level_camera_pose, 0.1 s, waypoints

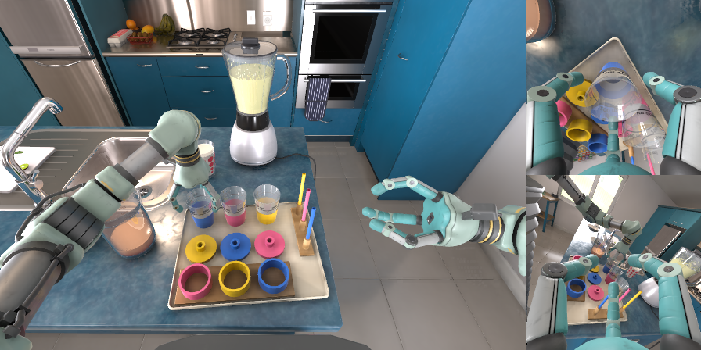R 201 351 284, -98 0 21, 21 0 98, 50, tips 0 -33 147, 29 16 146, -29 17 147. L -181 541 472, 0 100 0, 0 0 100, 95, tips 0 56 146, 48 -28 147, -48 -28 147. Base. Head 0 43. Camera 644, 0 68 73, 100 0 0
R550588321402500521521500598050t500500500i500500500m500500500 L455635368500600500500500600095t500500500i500500500m500500500 B500500500 E500500

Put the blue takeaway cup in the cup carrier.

Rt500499500i501501500 L455635368500600501500499600095 B500499500 E502500
